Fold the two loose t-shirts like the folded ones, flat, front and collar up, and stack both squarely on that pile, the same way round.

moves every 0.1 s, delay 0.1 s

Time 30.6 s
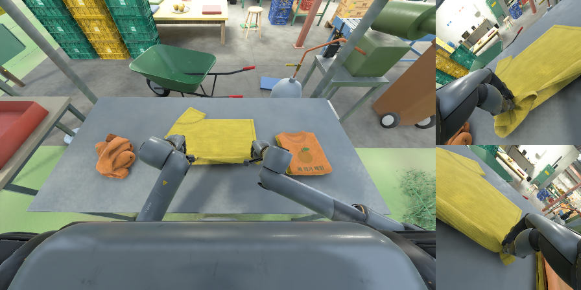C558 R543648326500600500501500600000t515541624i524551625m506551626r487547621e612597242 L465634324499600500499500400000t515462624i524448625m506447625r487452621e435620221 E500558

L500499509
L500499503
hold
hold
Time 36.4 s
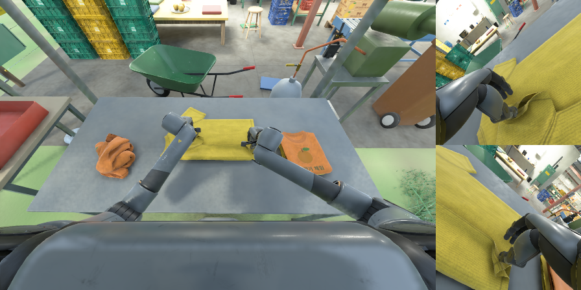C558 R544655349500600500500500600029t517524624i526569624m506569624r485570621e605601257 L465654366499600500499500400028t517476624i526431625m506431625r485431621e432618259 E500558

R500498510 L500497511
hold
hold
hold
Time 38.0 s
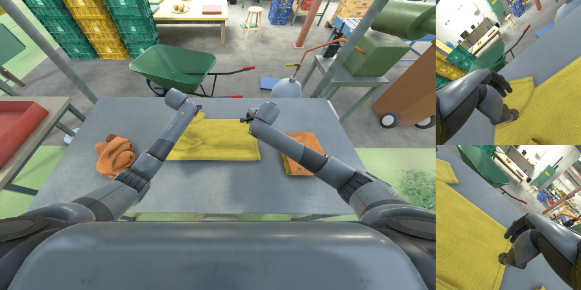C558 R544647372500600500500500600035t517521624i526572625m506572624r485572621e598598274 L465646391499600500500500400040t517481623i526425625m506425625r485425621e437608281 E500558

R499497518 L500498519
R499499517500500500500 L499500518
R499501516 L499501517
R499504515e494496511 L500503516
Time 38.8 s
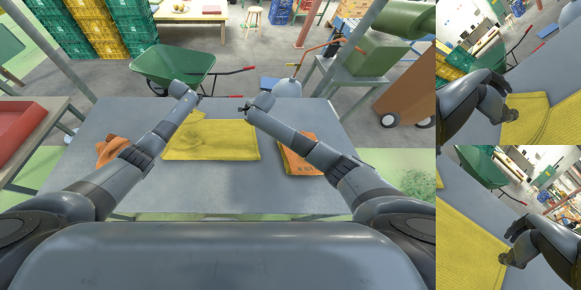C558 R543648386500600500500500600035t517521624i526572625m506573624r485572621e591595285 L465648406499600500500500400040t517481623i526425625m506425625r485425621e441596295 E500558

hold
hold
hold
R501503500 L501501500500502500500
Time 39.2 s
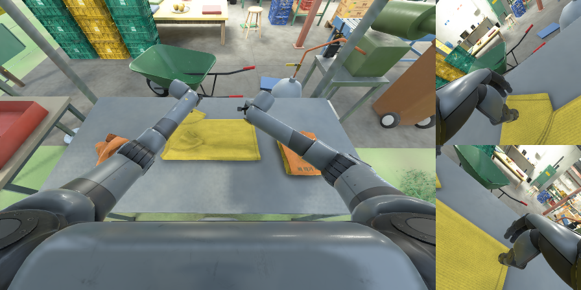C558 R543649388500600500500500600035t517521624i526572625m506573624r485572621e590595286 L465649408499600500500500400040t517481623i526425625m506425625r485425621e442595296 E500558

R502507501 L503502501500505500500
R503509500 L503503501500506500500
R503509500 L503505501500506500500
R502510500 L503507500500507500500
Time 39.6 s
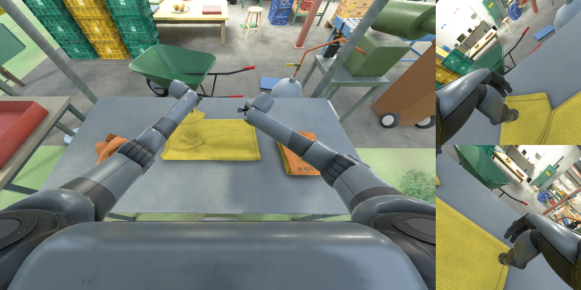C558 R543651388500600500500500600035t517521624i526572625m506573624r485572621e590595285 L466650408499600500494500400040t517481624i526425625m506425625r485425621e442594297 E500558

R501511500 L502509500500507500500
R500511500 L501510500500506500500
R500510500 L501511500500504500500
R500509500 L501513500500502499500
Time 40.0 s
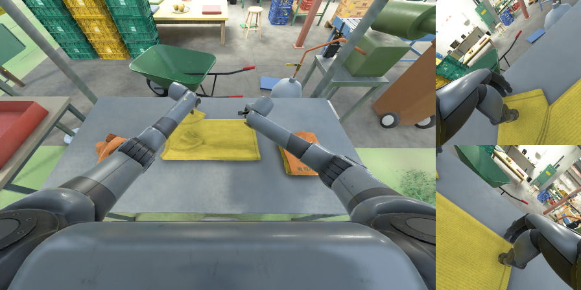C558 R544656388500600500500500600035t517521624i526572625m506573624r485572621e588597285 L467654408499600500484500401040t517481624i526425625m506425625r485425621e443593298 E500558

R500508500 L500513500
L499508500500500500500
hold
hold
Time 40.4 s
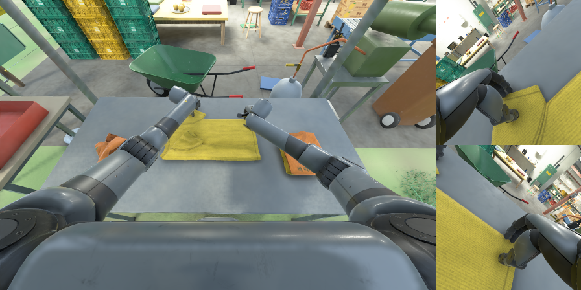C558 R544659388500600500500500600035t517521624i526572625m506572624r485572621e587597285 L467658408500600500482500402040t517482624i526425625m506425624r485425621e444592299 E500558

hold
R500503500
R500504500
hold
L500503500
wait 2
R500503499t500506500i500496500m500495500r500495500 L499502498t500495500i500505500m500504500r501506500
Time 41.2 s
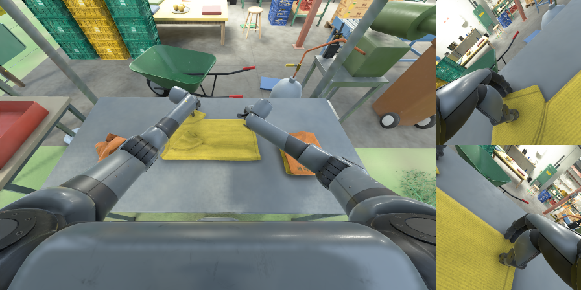C558 R544659388500600500500500600035t517521624i526572625m506573624r485572621e587598285 L467658409500600500482500402040t517481623i526425625m506425624r485425621e445592299 E500558

R500502497 L499501497
R501502496t500506500i500496500m500495500r500495500 L499501496t500495500m500505500r501506499
R501502497t501505500i500496500m500495500r500495500 L499501497t500496500i500505500m500504500r501506499
R501502497t501505500i500496500m500495500r500495500 L499501498t500496500m500504500r501506500
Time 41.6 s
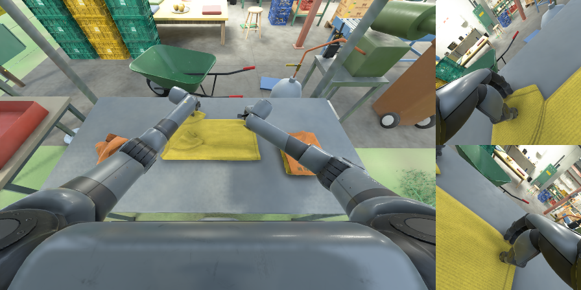C558 R544659387500600500500500600025t516526624i525568625m506567624r486567621e588598284 L467658407500600500482500402030t517476623i526430625m506430624r485431621e443594297 E500558

R501502497i500496500m500495500r500495500 L499502498i500505500m500504500
R500502497t500505500i500495500m500495500r500495500 L499502497t500496500i500505500m500504500r500505500
R500502497t500505500i500495500m500495500r500495500 L499501497t500496500i500505500m500504500r500506500
R500502498t500505500i500495500m500495500r500495500 L499501497t500497500i500505500m500504500
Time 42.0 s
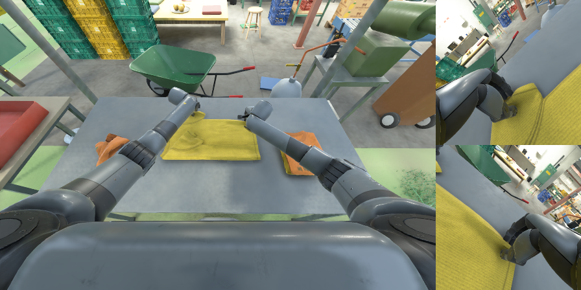C558 R544659386500600500500500600016t517530624i525564625m506562625r486562621e589598283 L467658406500600500482500402022t517473623i525435625m506434624r486436621e442595296 E500558

R500502498t500505500i500495500m500495500r500495500 L500501498t500497500i500505500m500504500r500505500
R500502498t500505500i500495500m500495500r500495500 L500502498t500497500i500505500m500504500r500506500
R501502498t500505500i500495500m500495500r500495500 L500501497t499497500i500505500m500504500
Rt500506500i499494500m500494500r500495500 Lt500496500i500505500m500504500r500506500
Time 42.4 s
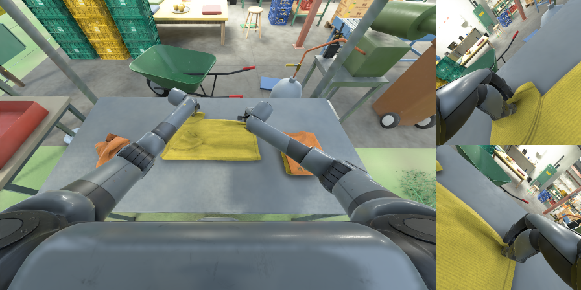C558 R544659385500600500500500600005t517535624i524558625m506556625r487556621e589598283 L467658405500600500482500402012t517468623i525441625m506439624r487443621e441597295 E500558

Rt500506500i499494500m500494500r500495500 L500501499t500496500i499505500m500504500r501506500
Rt500507499i499493499m500494499r500495500 Li499506500m500504501r501506500
Rt500504499m500498499r500496500 Lt500496500i499506499m500504500
Rt502520492i499488495m500493496 Lt500496500i499507498m500505500
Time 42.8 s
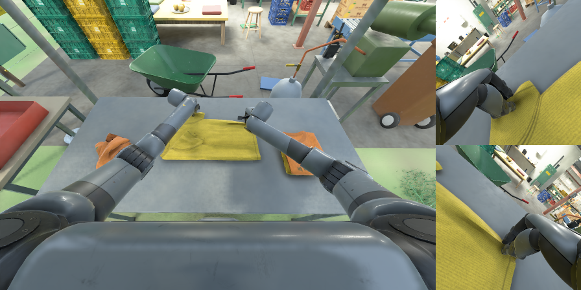C558 R544659385500600500500500600000t516538625i524554626m506552626r487550621e589598282 L467658404500600500482500402003t517465624i524446625m506444625r487451622e441597294 E500558

Rt505535484i498480491m500489494 Lt500495500m500505500
Rt507544475i498474487m500486492 Lt500494500i500504499m500505500
L499502500t500498499m500505500
Lt501489496i500506498m500503498
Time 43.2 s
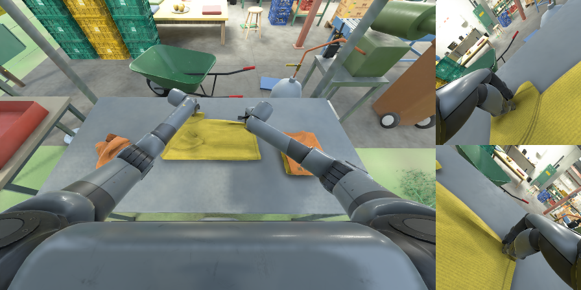C558 R544659384500600500500500600000t516540624i524553625m506552625r487548621e589599282 L467658404500600500482500402000t516464625i524449625m506448625r487452621e440597294 E500558

Lt503473489i499515494m500507496
Lt506459480i498522489m500511494
Lt507456476i498525487m500512493
hold
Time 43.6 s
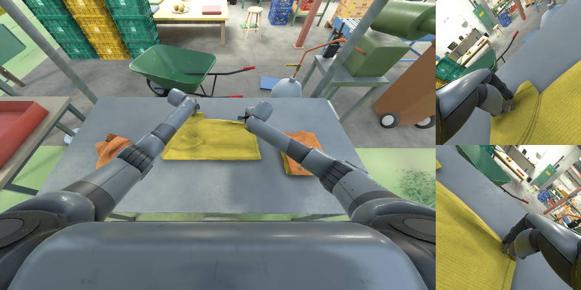C558 R544659384500600500500500600000t516540624i524553625m506552625r487548621e589599282 L466658404500600500482500402000t516463624i524449625m506449625r487452621e440597294 E500558

hold
R500499499 L500496499
R500495499 L500490498500499500500
R500492498 L500486497t508459477
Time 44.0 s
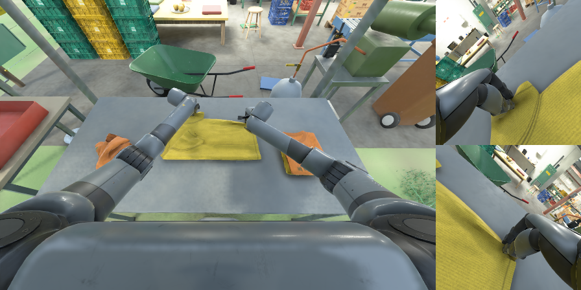C558 R544658384500600500500500600000t516540624i524552625m506552625r487548621e590598282 L466656404500600500483500402000t515461624i524449625m506449625r487452621e440598294 E500558

R500490497 L500484496500498500500
R501490496 L500482495
R501490496 L500483493500498500500
R501490494 L500484491500498500500
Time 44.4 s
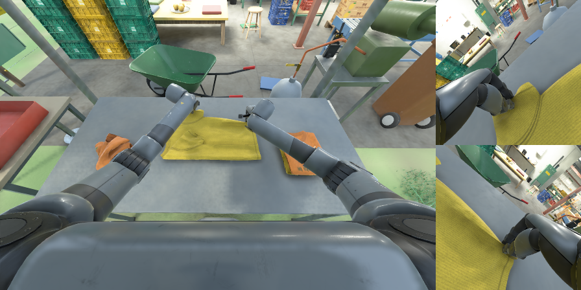C558 R544654383500600500500500600000t516540624i524552625m506552625r487548621e591598281 L466649402500600500485500401000t515461624i524449625m506449625r487452621e437599292 E500558

R501491491 L500483489500498500500
R501493490501500500500 L500483486500498500500
R501496490503500500500 L500484484500498500500
R501497490505500500500 L500486482500497500500
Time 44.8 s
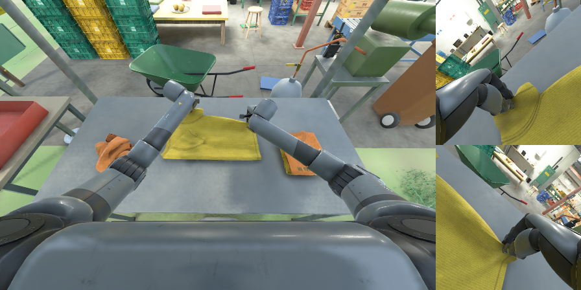C558 R544651379500600501500499600000t516540624i524552625m506552625r487548621e594598279 L466642396500600501488501401000t515461624i524449625m506449625r487452621e434602288 E500558

R501498489505500500500e509502487 L500488481500497500500
R500499490505500500500e508502488 L500490480501497500500
R500501491505500500500e506504488 L500492478503497500500t508460477
R500501492506500500500e504505488 L501494476504496500500
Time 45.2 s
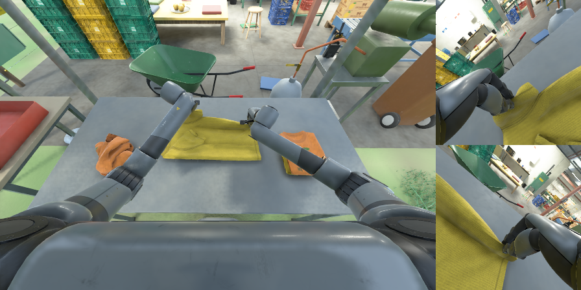C558 R544650375500600509500491600000t516540624i524552625m506552625r487548621e598599273 L466637388500600502493502400000t515461624i524449625m506448625r487452621e432607281 E500558

R500500493506500500500 L501496475504496500500
R500501493505500500500 L501497475504496500500e493511476
R500502494505500500500 L500499475505496500500
R500502495506500500500 L500503476506497500500
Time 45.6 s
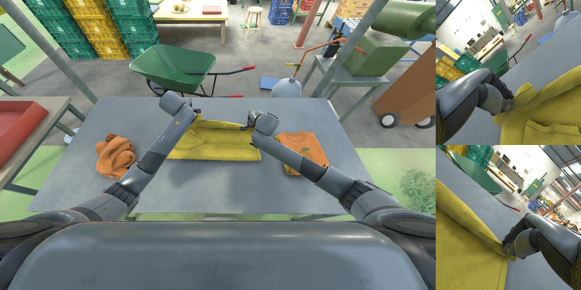C558 R545651372500598517500483598000t516540624i524552625m506552625r487548621e599601268 L466635377500600510499510400000t515461624i524449625m506448625r487452621e429612271 E500558

R500501494506500500500 L500506475507497500500
R500502494505500500500 L500507476507497500500
R500502494505500500500 L501508477507497500500
R500502495506500500500 L501509478507497501500
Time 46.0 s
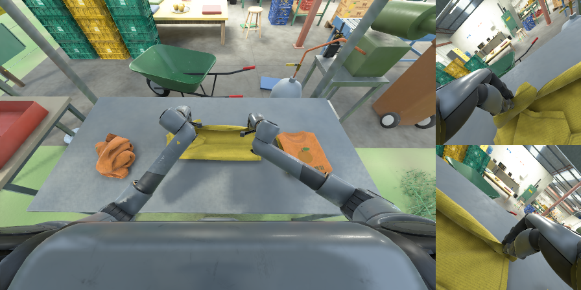C558 R545651370500597526500474597000t515540624i524552625m506552625r487548621e600603263 L466637367499598520504520402000t515460623i524449625m506448625r487452621e427617257 E500558

R500503495505500500500 L500510480507498501500
R501504495505500500500 L501511482506498500500
R500503496505500500500 L500512484506497500500
R500503496504500500500 L500513485506498501500
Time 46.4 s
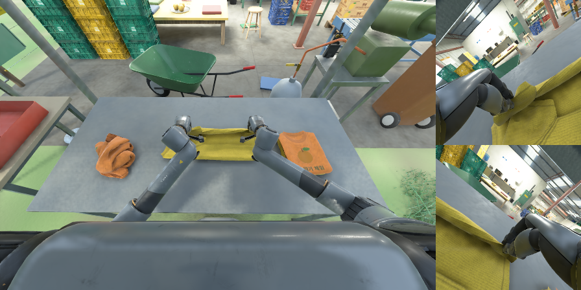C558 R545653368500594534500466594000t515540624i524552625m506552625r487548621e599606257 L466642358497595531509531405000t515460623i524449625m506448625r487452621e428620242 E500558

R500503496504500500500 L501515486506498501500
R500504496504500500500 L501515488505498500500e501500481
R500504497504500500500 L500515489505498500500
R500503497504500500500 L500514491504498501500
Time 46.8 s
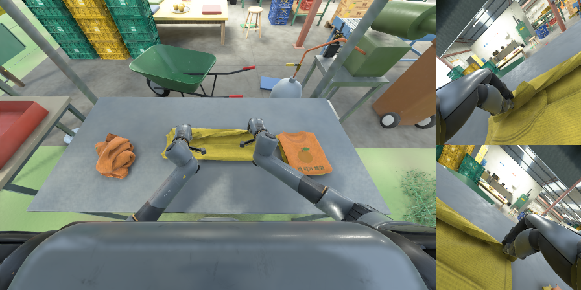C558 R544654367500592539500461592000t515540624i524552625m506552625r487548621e598607255 L466648354495592538511538408000t515460623i524449625m506448625r487452621e428620235 E500558

R500503497503500500500 L501513492504499500500
R500502499502500500500 L501508495
hold
R500500500
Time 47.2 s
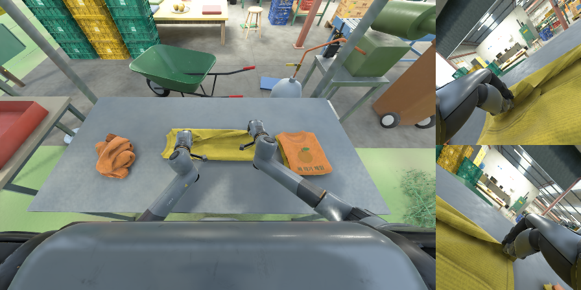C558 R544655366500591542500458591000t515540624i524552625m506552625r487548621e597609252 L466652351495591542512542410000t515460623i524449625m506448625r487452621e430620229 E500558

hold
hold
hold
R500500501495500500500t507537480i498478489m500488493r500502500 L499500501495499500500t507464481i498522489m500511494r500498500
R500500501490500500500t504518492i500493496m500500497r499508500 L499500501491499499500t504483492i500503498m500500497r499492500
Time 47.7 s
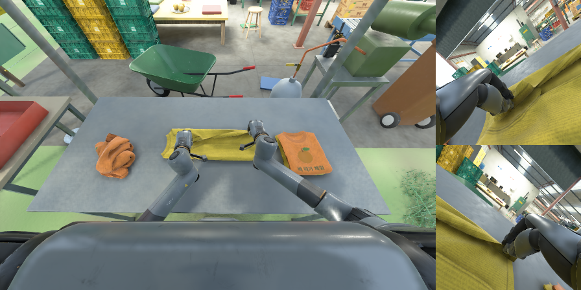C558 R545655366500591541500459591000t515540624i524552625m506552625r487548621e598608253 L466652351495591541512541410000t515460623i524449625m506448625r487452621e430620230 E500558

R500501502489500500500t502493499i501512500m500513500r498518500 L500501501489500499500t502507499i501489500m500487500r498482500
R500501501489501500500t501484500i502516500m500515500 L499501500488500499500t502516500i502483500m500487499r499485500
R500500499489500500500t501480500i502516499m500516500r499509499e506490515 L499500499490500499500t503519501i502480500m500484500r499491499
R500499496490500500500t500486500i501510499m500509499r499507500 L500499497491500499500t501513501i501488499m500491500r499493500
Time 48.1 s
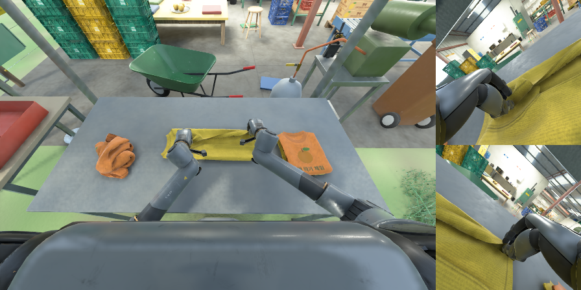C558 R545655366500596528501472596008t517537623i525561625m506562625r486562621e599606258 L466653350496596527513528405008t516464622i525441625m506439624r486438621e430620234 E500558

R500499496491500500500t500495500i500503500m500503500 L500499496491500499500t500504501i500497500m500496501
R499500496492500500500 L500499496491500499500
R500500496492500500500 L499500496492499499500i500502500
R500499496491500500500t500501500i500499500 L499500496492499499500t500499500
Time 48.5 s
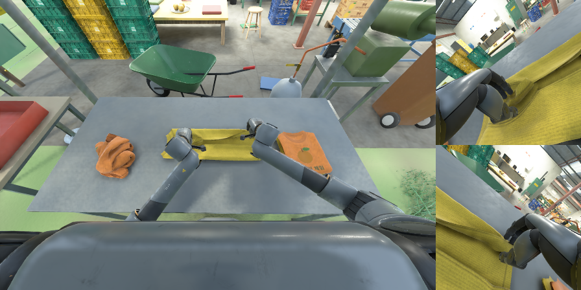C558 R544656364500599514500486599030t517524623i526570625m506570625r485569621e601603262 L466653349498599514513514402030t517476624i526430625m506430625r485431621e430620238 E500558

R501499496491500500500 L499500496491500499500
R500499496492500500500 L500499495492501499500
R500500491495500500500 L500499491495501499500
R500499485 L500499487e494499491
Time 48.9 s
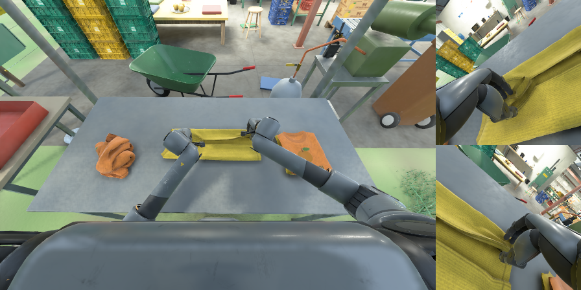C558 R545655361500600501500499600028t517524623i526569625m506569625r485569621e602601265 L466653345500600501513501401028t517476624i526431625m506431625r485431621e431621240 E500558

R500499480 L500499482500502500500
R500498479e509498488 L500498480500503500500
R500498479 L500498481500503500500
R500497480 L500498482500503500500
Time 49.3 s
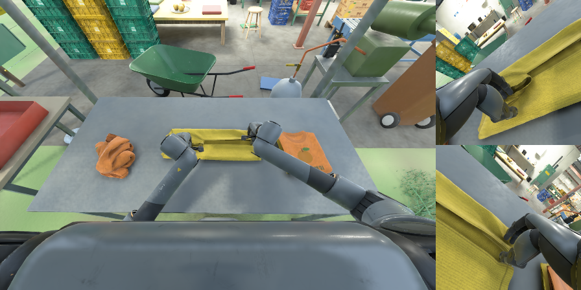C558 R545655354500600500500500600028t517524623i526569625m506569625r485569621e604600261 L466652339500600500510500401028t517476624i526431625m506431625r485431621e428620235 E500558

R500493481 L499495482500504500500
R499489482 L497491482500504500500
R499486483 L496488483500504500500
R498484485 L496487486499504500500
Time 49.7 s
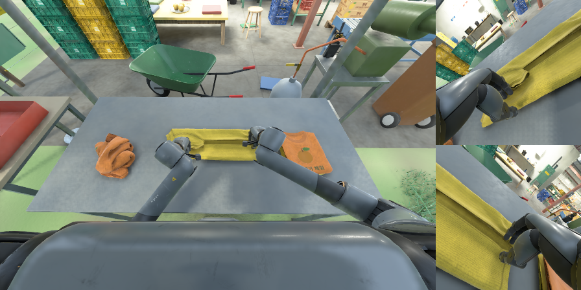C558 R544652345500600500500500600028t517524623i526569625m506569625r485569621e607599255 L465650331500600501505501400028t517476624i526431625m506431625r485431621e425619228 E500558

R498483489 L496487488499503500500
R499485491 L496488491500502500500
R499491495 L497493495500501500500
R500497498
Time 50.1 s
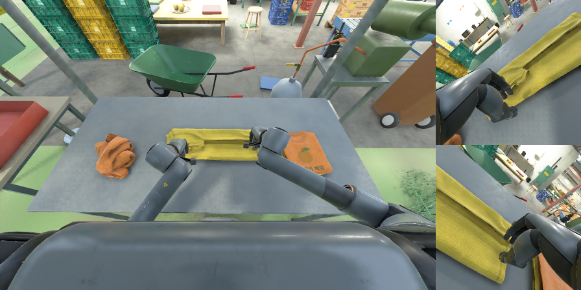C558 R544645340500600500500500600028t517524623i526569625m506569625r485569621e610598252 L464644326500600500500500400028t517476624i526431625m506431625r485431621e422617224 E500558

hold
hold
R494498497500496500500t500497500i500503500m500503500r500503500 L497498505500504500500t500502500i500497500m500498500r500497500
R487495494500492500500t500492500i501508500m500508500r499508500 L493495509500508500500t500508500i501492500m500492500r499492500
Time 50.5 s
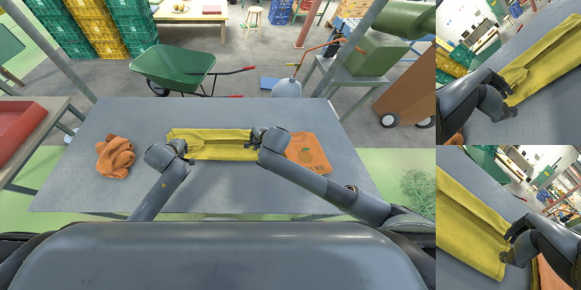C558 R544644339500600500500500600028t517524623i526569625m506569625r485569621e610597252 L463644325500600500500500400028t517476624i526431625m506431625r485431621e422617223 E500558

R483493493500490500500 L490494511500509500500
R482494493500489499500e502495507 L489495512500510500500
R481494492500488500500 L490495514500511500500
R479494492499487500500 L489495514500511500500
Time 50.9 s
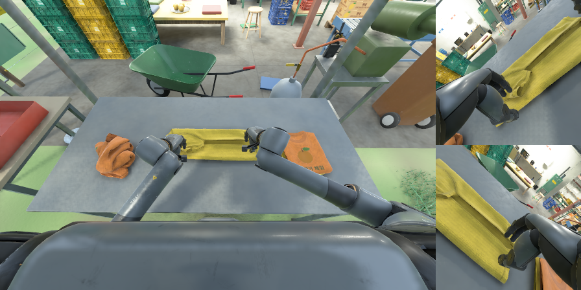C558 R537642337500600500486500599043t517517623i526577625m506577625r485577621e611596254 L460642330500600500486500401043t517483624i526424625m506423625r485423621e417615228 E500558

R477494492500486500500 L489495514500512500500
R475494492500486500500 L489495515500513500500
R474495493500486500500 L488495515500513500500
R473495493499485500500 L488496515500513500500
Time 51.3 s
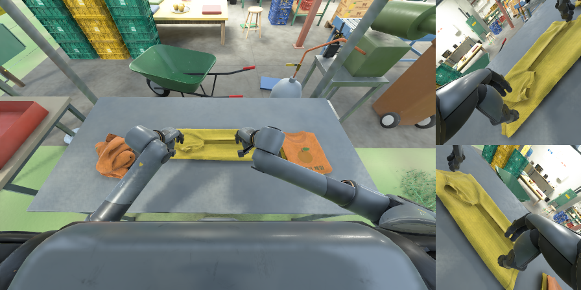C558 R527639333500600500466500594044t517517623i526577625m506577625r485577621e610596258 L455640336500600500468500405044t517483624i526423625m506423625r485423621e409612235 E500558

R472496494499484500500 L489497516500514500500
R471496495500484501500 L489497516500515500500
R469497496500484501500 L490498516500515500500
R468498497500484500500 L491498515500515500500
